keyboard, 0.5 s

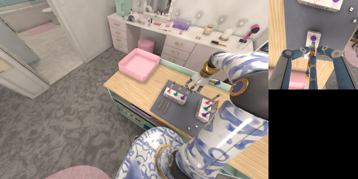R 403 524 359, 1 100 1, -80 1 -60, 22, tips 0 -20 146, 17 9 146, -16 9 147. Base. Camera 715, 0 83 56, 100 0 0

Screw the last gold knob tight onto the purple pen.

> x9 thumb 0 4 0 index -4 -2 0 middle 4 -2 0
